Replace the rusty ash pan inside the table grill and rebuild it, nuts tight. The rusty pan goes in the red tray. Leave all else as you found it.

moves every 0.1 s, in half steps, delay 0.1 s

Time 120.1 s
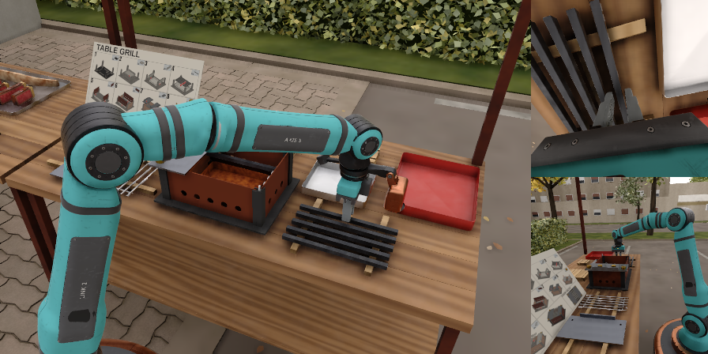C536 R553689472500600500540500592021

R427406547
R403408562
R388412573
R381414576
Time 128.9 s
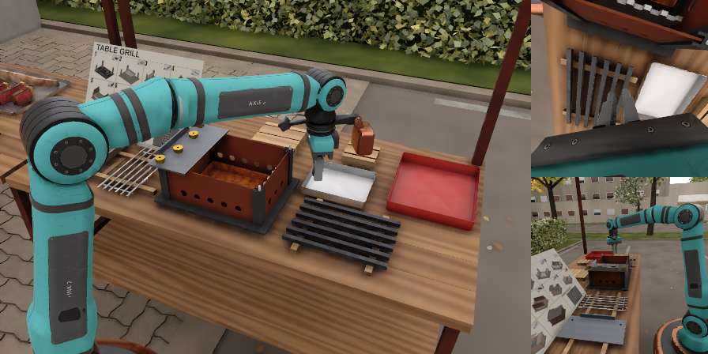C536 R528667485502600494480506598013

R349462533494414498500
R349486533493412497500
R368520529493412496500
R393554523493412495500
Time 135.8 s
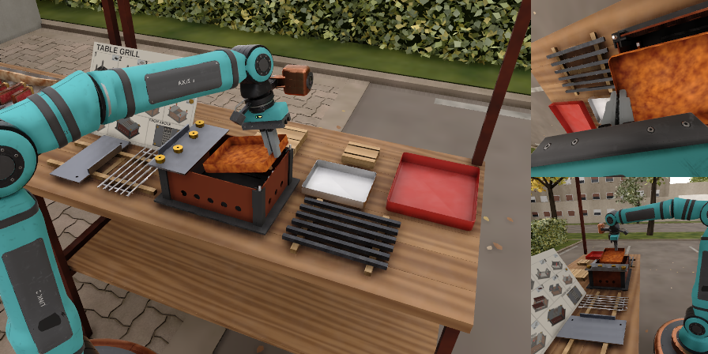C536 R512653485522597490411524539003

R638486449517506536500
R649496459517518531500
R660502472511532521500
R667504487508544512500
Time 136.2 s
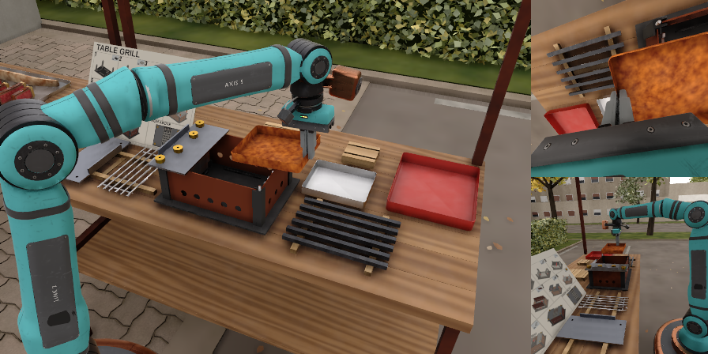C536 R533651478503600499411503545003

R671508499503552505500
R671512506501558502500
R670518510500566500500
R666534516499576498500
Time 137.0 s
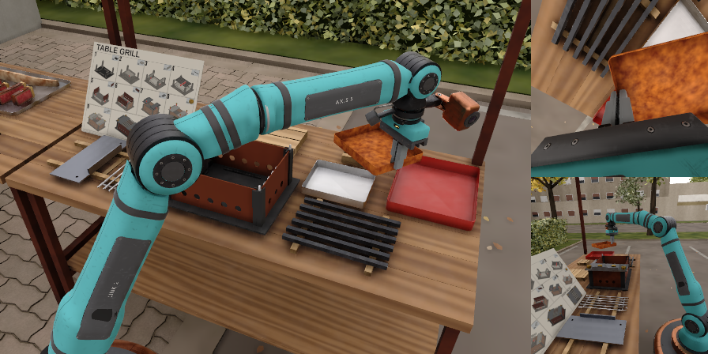C536 R586662481499600500468500595003

R619596542500610500500
R595580535500592500500
R569558526500570500500
R537532517502542498500
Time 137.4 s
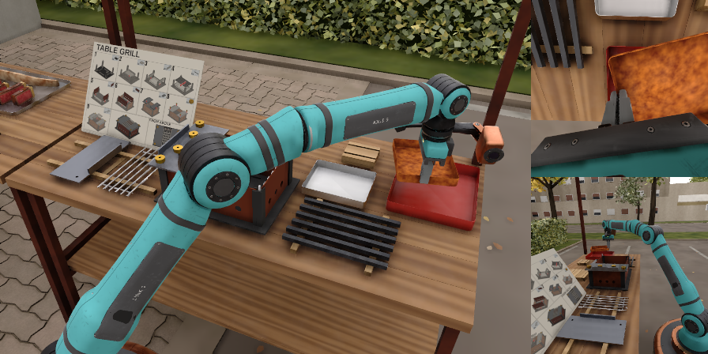C536 R605677486499600500526500597003

R517512510501520498500
hold
R499496503
hold
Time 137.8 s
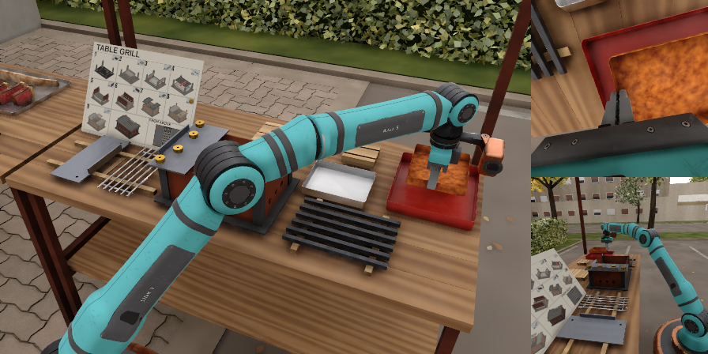C536 R609680488499600500538500592003

hold
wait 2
R497494503501500497500
R495492504
hold
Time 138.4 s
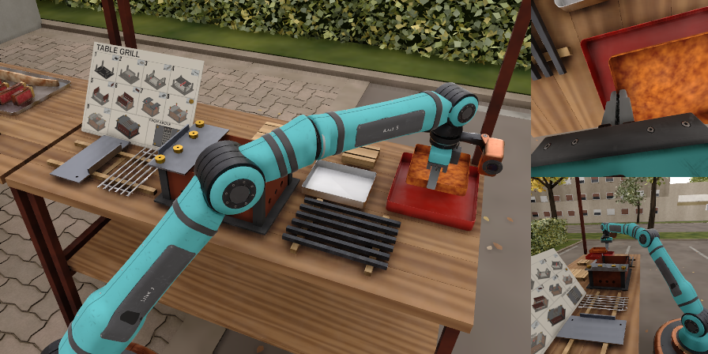C536 R609680488499600500538500592003

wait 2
R497496499
hold
R497506499
R498524501
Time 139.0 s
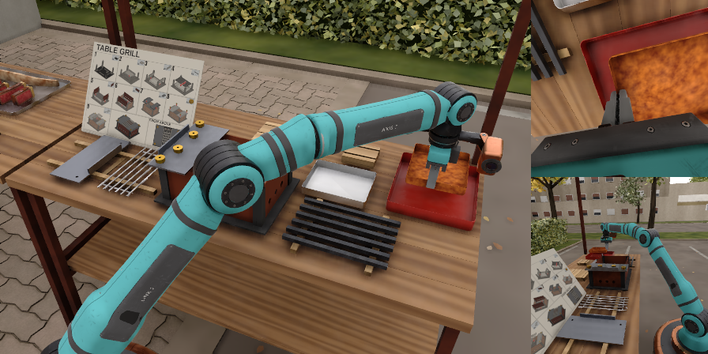C536 R608680488500600500538500592003

R498548501
R498568501
R498572501
R497564499
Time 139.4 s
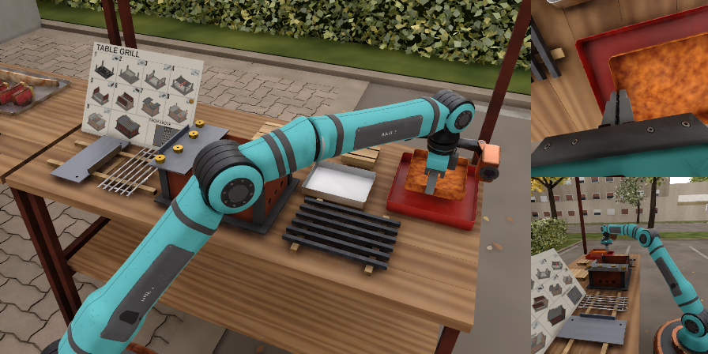C536 R609688488500600500538500592003

R497544499
R497522499
hold
hold
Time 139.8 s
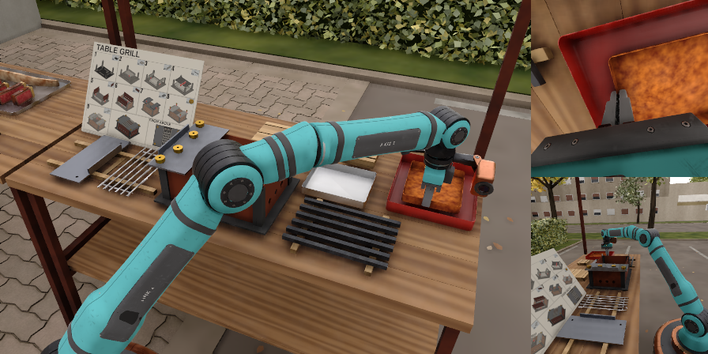C536 R609696488500600500538500592003

R498498501
hold
R498500501500500500517
hold
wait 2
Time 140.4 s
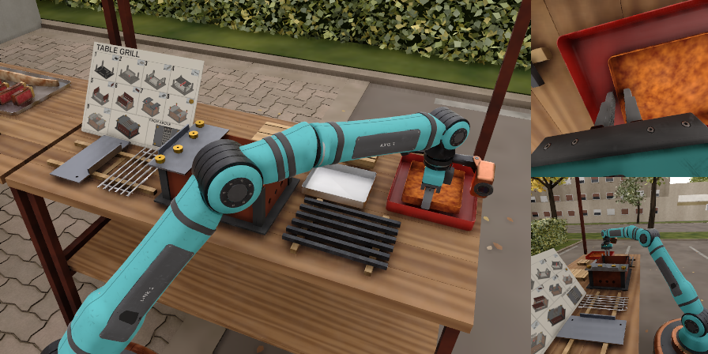C536 R609696488500600500538500592020

R496492500
R496476500
R496456500500498500500
R492440501500492500500
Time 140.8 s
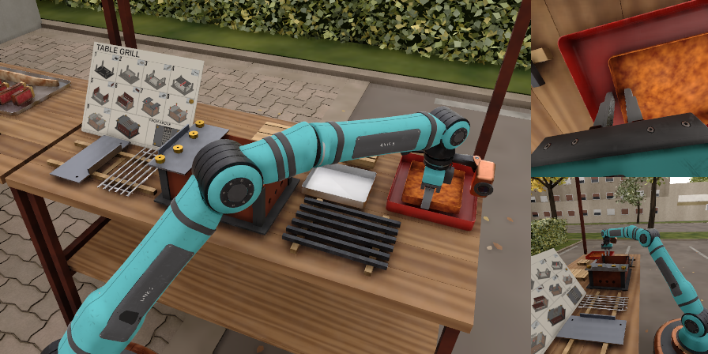C536 R608694488500600500538500592020

R483434505500480500493
R461448515500452500500
R437462525500424500500
R416478533499396498500
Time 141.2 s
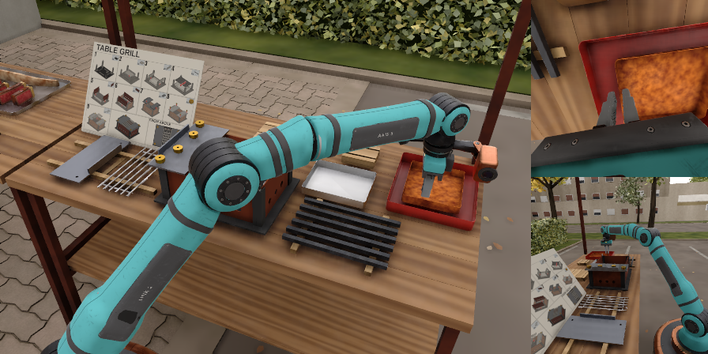C536 R604686490500600500519500598013

R403486536500380498500
R395492539500370500500
R392494541500368500500
R394496539502370501500
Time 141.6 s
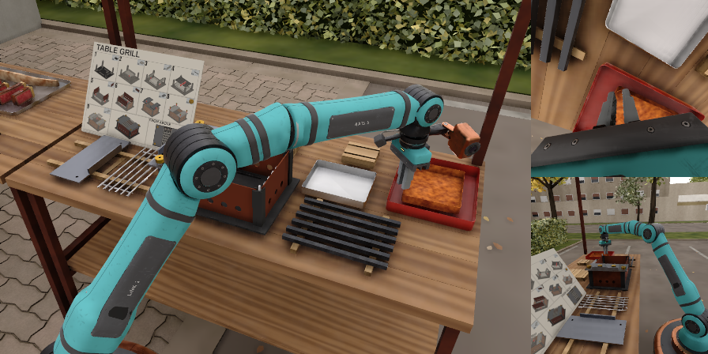C536 R589684496500600499453501588013

R400494536502378501500
R420494528502402501500
R441494521501428501500
R465496513500458500500
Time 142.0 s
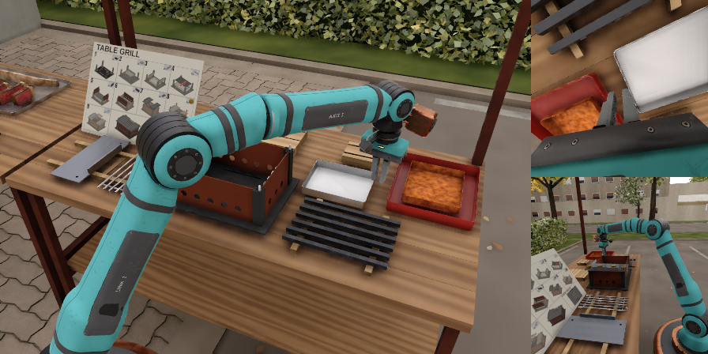C536 R575684501500600500412500547013

hold
hold
hold
hold
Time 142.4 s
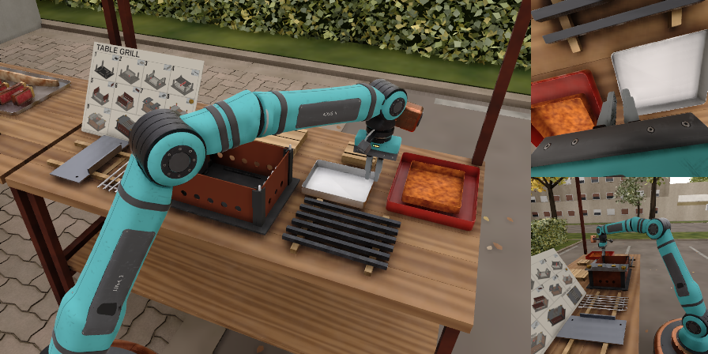C536 R573684502500600500408500539013

R495510498502500499500
R495524498
R494544496
R495554498
R497556499
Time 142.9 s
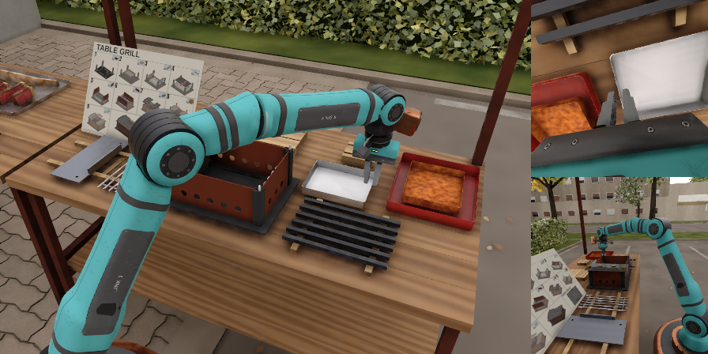C536 R573690502500600500408500539013

R497548499
R497530499
R497514499
R497504499500500500500
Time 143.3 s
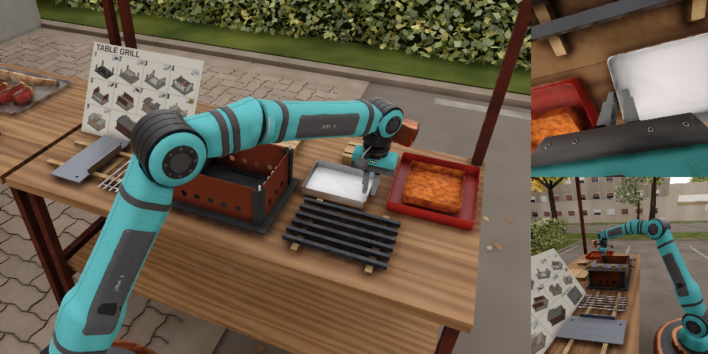C536 R573696502500600500408500539013

R498498501
R498498501500500500487
hold
hold
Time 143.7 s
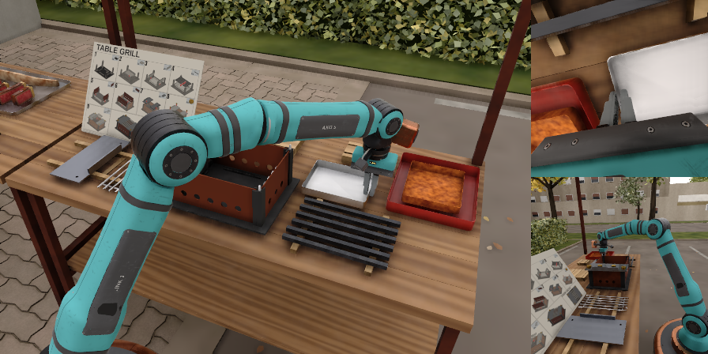C536 R573697502500600500408500539003

hold
R497492499
R497474499
R497452499
R496432500
R496426500
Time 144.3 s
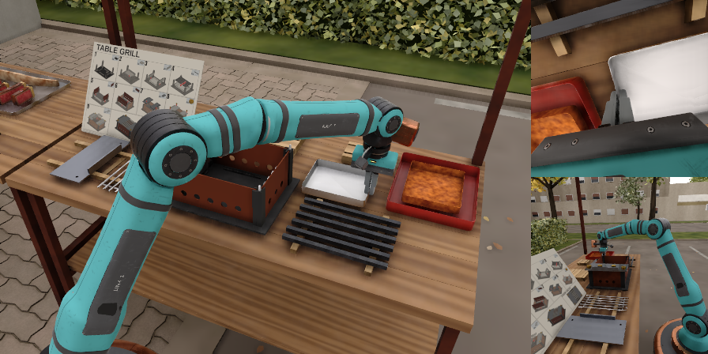C536 R573693502501600500408501539003

R496444500
R498466501
hold
R498492501
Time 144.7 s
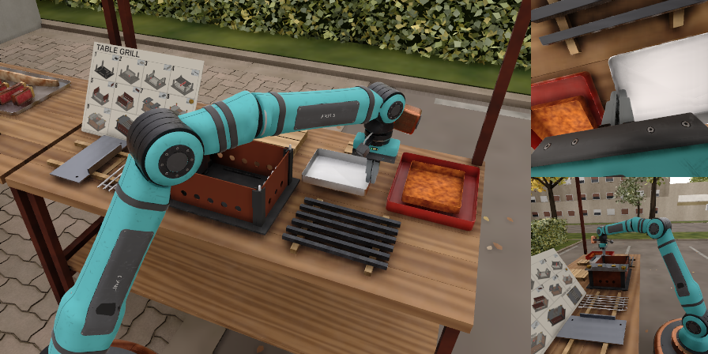C536 R573685502501600500408501539003

R497494499502500504500
hold
hold
hold
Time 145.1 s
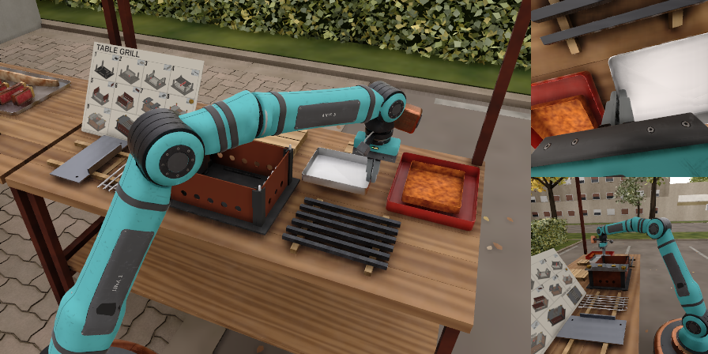C536 R573685502500600500408500539003

R496472500
R496444500
R496404500
R495374498
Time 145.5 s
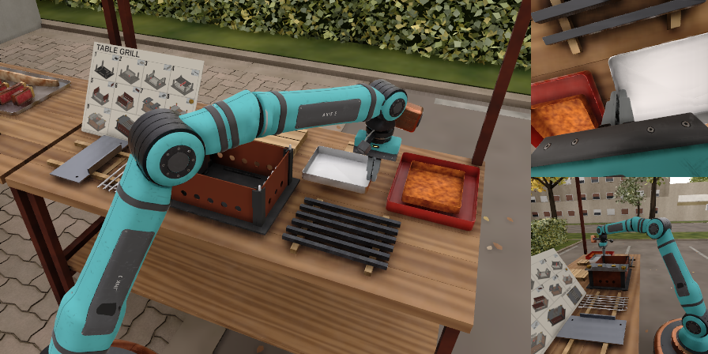C536 R573681502500600500408500539003

R485360489501502502500
R466360477
R437384455
R409412435
